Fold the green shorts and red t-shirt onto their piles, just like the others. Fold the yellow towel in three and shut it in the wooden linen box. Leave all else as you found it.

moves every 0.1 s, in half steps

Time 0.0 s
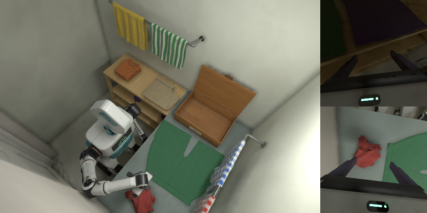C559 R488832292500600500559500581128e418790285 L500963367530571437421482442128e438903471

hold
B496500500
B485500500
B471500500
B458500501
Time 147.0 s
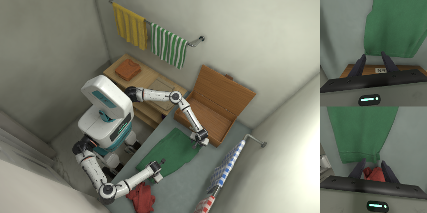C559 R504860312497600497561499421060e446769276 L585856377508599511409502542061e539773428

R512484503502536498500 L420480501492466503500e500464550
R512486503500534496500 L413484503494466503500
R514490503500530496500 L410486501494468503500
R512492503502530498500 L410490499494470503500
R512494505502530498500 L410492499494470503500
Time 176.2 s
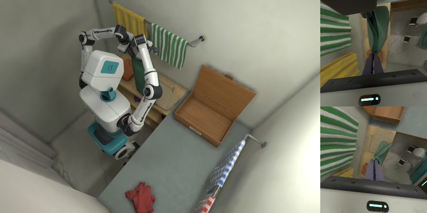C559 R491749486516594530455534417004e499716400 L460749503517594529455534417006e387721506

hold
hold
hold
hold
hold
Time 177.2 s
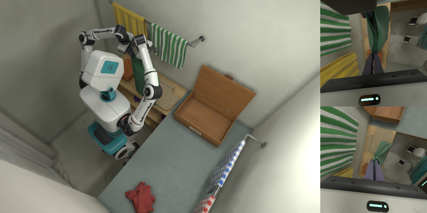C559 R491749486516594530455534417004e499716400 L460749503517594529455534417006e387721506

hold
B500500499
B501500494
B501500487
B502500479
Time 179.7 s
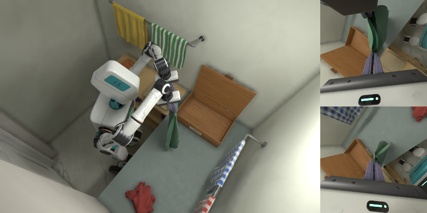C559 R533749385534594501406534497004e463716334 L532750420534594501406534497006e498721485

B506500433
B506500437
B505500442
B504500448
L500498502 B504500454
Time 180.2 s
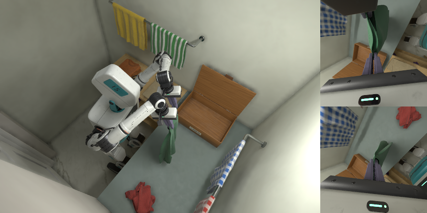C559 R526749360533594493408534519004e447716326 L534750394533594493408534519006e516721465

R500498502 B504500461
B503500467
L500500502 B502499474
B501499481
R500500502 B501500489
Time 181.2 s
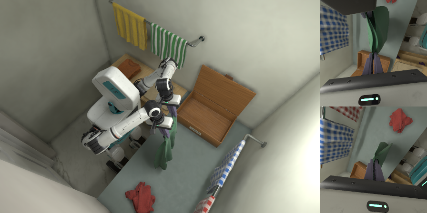C559 R521749348532594489411534530004e438716324 L532749381532594489411534530006e523721454

R500498500
hold
hold
R500500500
hold
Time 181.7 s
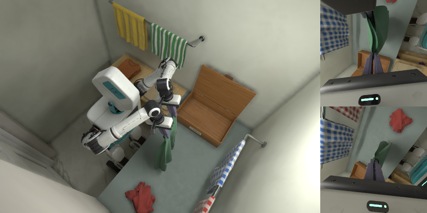C559 R521749348532594489411534530004e438716324 L532749381532594489411534530006e523721454

hold
hold
hold
hold
hold
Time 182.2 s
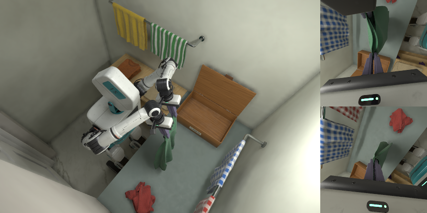C559 R521749348532594489411534530004e438716324 L532749381532594489411534530006e523721454

hold
hold
hold
hold
hold
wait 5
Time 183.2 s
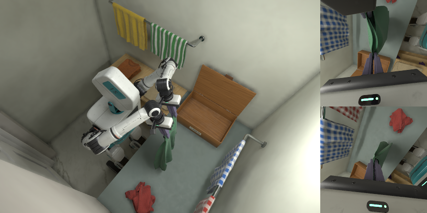C559 R521749348532594489411534530004e438716324 L532749381532594489411534530006e523721454

R502498496 L504500496
R509498493 L511500493
R517500487500502498500 L519500486500502498500e495496494
R526500480498504498500 L530500476498504498500e489492493
R532500473498504498500 L539498469498504496500e495496486
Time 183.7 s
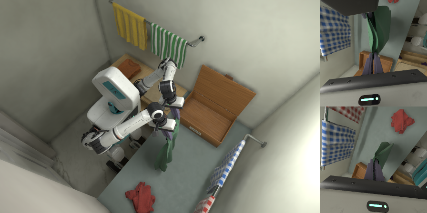C559 R525749345533594488412535531004e440718325 L537750378532594488411534531006e522721452

R539500467498504496500 L547500464498504496500e506504476
R545500466497506494500 L553502460498506496500e508508471
R545500464497506494500 L554502458497506494500e508510471
R545500464496506496500 L553500460497506494500e506510470
R543500465497506494500 L553500460497506494500e507510468
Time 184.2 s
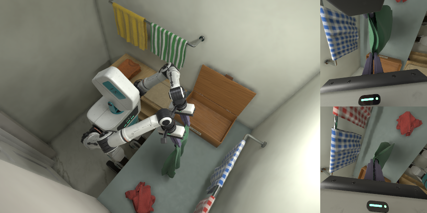C559 R538750335535592485415539535004e448721327 L552750366535592484414538535006e524723444

R543502465497506494500 L554502458497506494500e507510468
R543502463497508494500 L552504458497508492500e505510468
R543502463497508494500 L552504458497508492500e505512468
R543504465497508492500 L554506458497508492500e505514468
R543506465495510492500 L554506458495510492500
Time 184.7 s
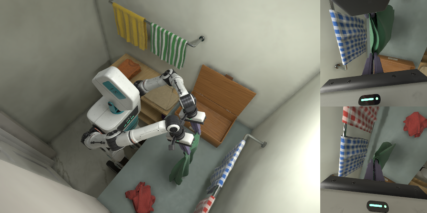C559 R550751325539590480420544540004e457726331 L567751354539590480420544540006e526726434

R543508465495510492500 L552508458495510492500
R543512465495512490500 L551512460495512490500
R539516467493514487500 L549518460493514487500
R530524472493518487500 L541526465493516485500
R520536482495518488500 L526536478493518487500
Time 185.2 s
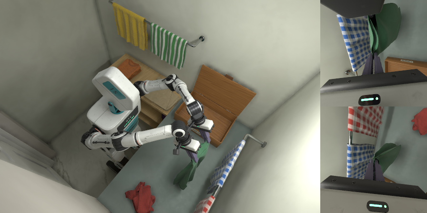C559 R560757316544584469430554548004e462731333 L580757344544584470430554547006e530732429

R496546500498512494500 L500546498498512496500
R474550518504504504500 L477550516504504504500
R464550525505500508500 L464552525505502506500
R464552527507500507500 L462552529505502506500
R464552529507500507500 L464552529505500508500
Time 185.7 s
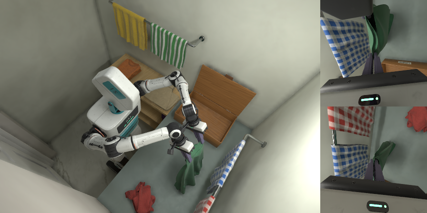C559 R553771321541586470431550551004e455728323 L573771349541586470431551551006e536736439

R462550529505500508500 L464550527507500509500e508506527
R464548529503496508500 L462550527507500509500e506504527
R462548527503494508500 L462548529505500506500
R462548527503492510500 L462548529505500506500
R462548529503492510500 L464548527505500508500
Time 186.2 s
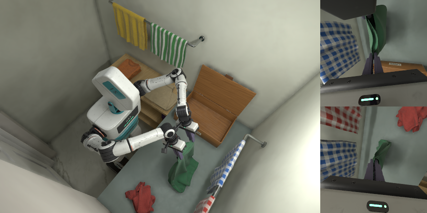C559 R543785329535590475424543549004e450727318 L563785357535590475427543553006e539738447

R462548529503492508500 L464548529505500508500
R462548529501492508500 L462548529505502506500
R462546529501492510500 L460546529505502506500e504506520
R459546531503492510500 L460546529505500506500
R459546531503492508500e492498495 L459546531505500506500
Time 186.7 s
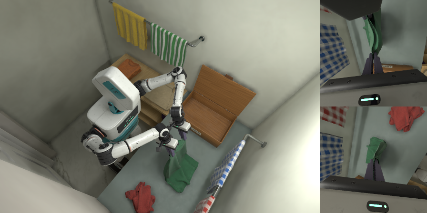C559 R533797336531593478418537544004e447727314 L553797364530593478425538555006e541741453

R460546529501492508500 L459548531505500506500
R462546529501492510500 L461546531505500508500
R462548529503492510500 L462546529505500506500
R462548529502492506500 L462546527504500504500
R462546527500492504500 L462546527e503508514
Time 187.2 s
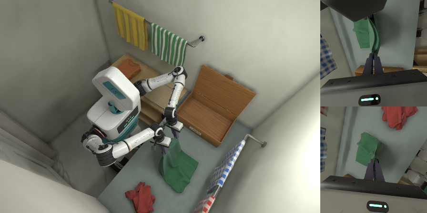C559 R521812345526595481413531537004e446727313 L541811372526595482424532556005e543744457

R462544529500492504500 L462546529e503506516
R462546529498492504500 L464546529e503508512
R464546527498492502500 L464546527e505510508
R464546527498492502500 L464546529e505510506
R462544527500492502500 L462546527e506510504
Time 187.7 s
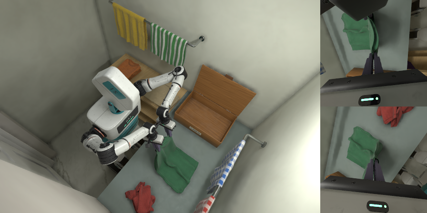C559 R511824352525595481410530530004e447727315 L531824380526595481423532556005e543747460

R464544527500492502500e506488527 L464544527e504510500
R470536524498494502500e500468552 L470536524e504508498
R476528518498496502500e495462564 L476528518e504506498
R483518513500496502500e494472550 L483520513e502504498
R490510505e496484528 L489512507
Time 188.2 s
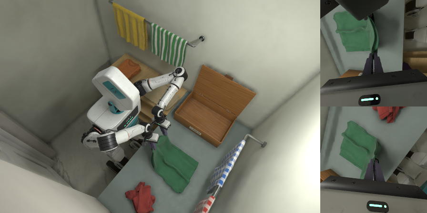C559 R504832357525595481408530526004e447720327 L524832385526595481423532556005e544749460

R494506502e499494512
L500502500502500502500
L500500500
hold
hold
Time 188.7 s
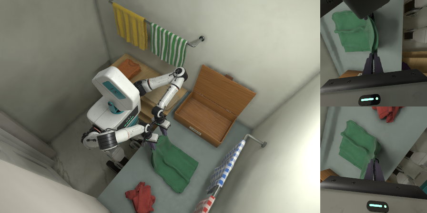C559 R503833357525595482408529526004e447719329 L524833385525595482423530556005e545749459

B493500500
B481500500
B467500501
B455500501
B446500500
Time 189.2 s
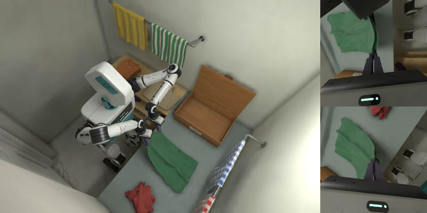C559 R491833366525595482408529526004e436720336 L511833394525595482423530556005e534749467

B442500500
B442500501
B445500501
B451500501
B462500500
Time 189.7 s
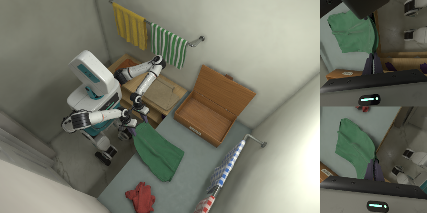C559 R467833382525595482408529525004e411719354 L487833410525595482423531556005e508749484

B475500500
B489500500
hold
hold
hold
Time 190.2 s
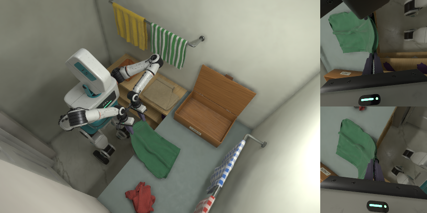C559 R462833386525595482408529525004e406719357 L482833414525595482423530556005e503749488

hold
hold
hold
hold
R502498500 L502498500
R504494498 L504494498
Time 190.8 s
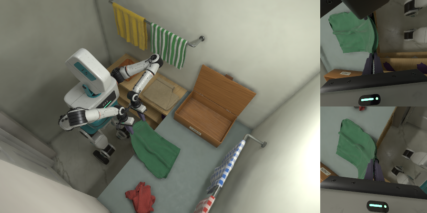C559 R462833386525595482408529525004e406719357 L482833414525595482423530556005e503749488

R508490495502500502500 L510490495502500502500
R513486493 L515486493
R519480491502500502500 L519480491502500502500
R521476490502500504500 L523476490502500502500
R521476488 L523476488502500502500
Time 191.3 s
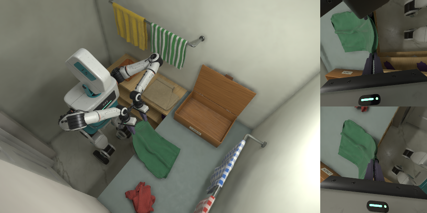C559 R466828384523596484407527526004e405721353 L487828412523596484422528556005e502748490

R523476490502498502500 L523476488502502502500
R519478491502498502500 L521478492
R515482493 L517484493502500502500
R510488495500500502500 L510490495
R506494497 L506494497
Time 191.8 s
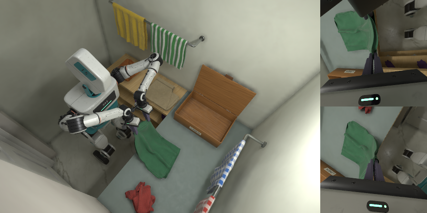C559 R471823382522596485407525526004e405723350 L492823410521597485422526557005e502748490

L502496498
hold
hold
hold
B504500500
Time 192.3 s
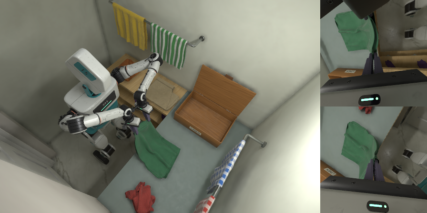C559 R471823382521597485407524526004e406723350 L492823409521597485422526557005e502748490

R500498500 B515500500
R502500498 B531500500
B544500500
B550500500
B548500500
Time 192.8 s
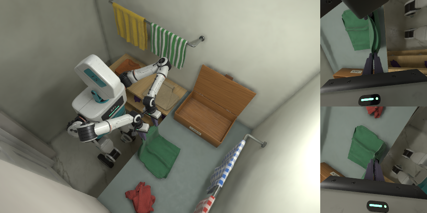C559 R486823371521597485406524526004e420723340 L507823399521597485422526557005e517748480

B539500500
R498498502500500500500 B525500500
hold
hold
hold
